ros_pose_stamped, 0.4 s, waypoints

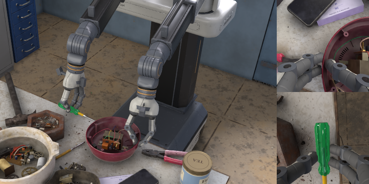R 766 -12 815, 21 -2 -98, -97 7 -21, 14, tips 0 -15 144, 12 17 147, -12 15 146. L 809 291 838, 40 12 -91, 30 -96 0, 0, tips 0 12 145, 12 -5 146, -12 -6 146. Camera 1684 701 1753, -72 -35 -60, -48 88 6
right_pose: {position: {x: 0.7662, y: -0.0120, z: 0.8148}, orientation: {x: -0.679, y: 0.726, z: -0.080, w: 0.071}}
right_gripper: {position: 0.0137}
right_thumb: {thumb_x: 0.0000, thumb_y: -0.0149, thumb_z: 0.1439}
right_index: {index_x: 0.0115, index_y: 0.0167, index_z: 0.1468}
right_middle: {middle_x: -0.0115, middle_y: 0.0150, middle_z: 0.1461}
left_pose: {position: {x: 0.8090, y: 0.2909, z: 0.8377}, orientation: {x: -0.966, y: -0.146, z: -0.212, w: 0.032}}
left_gripper: {position: 0.0004}
left_thumb: {thumb_x: 0.0000, thumb_y: 0.0120, thumb_z: 0.1446}
left_index: {index_x: 0.0115, index_y: -0.0046, index_z: 0.1465}
left_middle: {middle_x: -0.0115, middle_y: -0.0064, middle_z: 0.1458}

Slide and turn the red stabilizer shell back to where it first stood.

right_pose: {position: {x: 0.7661, y: -0.0104, z: 0.8003}, orientation: {x: -0.679, y: 0.726, z: -0.080, w: 0.071}}
right_gripper: {position: 0.0003}
right_thumb: {thumb_x: 0.0000, thumb_y: 0.0060, thumb_z: 0.1330}
right_index: {index_x: 0.0115, index_y: -0.0003, index_z: 0.1399}
right_middle: {middle_x: -0.0115, middle_y: -0.0020, middle_z: 0.1385}
left_pose: {position: {x: 0.8063, y: 0.2925, z: 0.8381}, orientation: {x: -0.960, y: -0.176, z: -0.214, w: 0.040}}
left_gripper: {position: 0.0000}
left_thumb: {thumb_x: 0.0000, thumb_y: -0.0004, thumb_z: 0.1393}
left_index: {index_x: 0.0115, index_y: 0.0069, index_z: 0.1406}
left_middle: {middle_x: -0.0115, middle_y: 0.0045, middle_z: 0.1401}
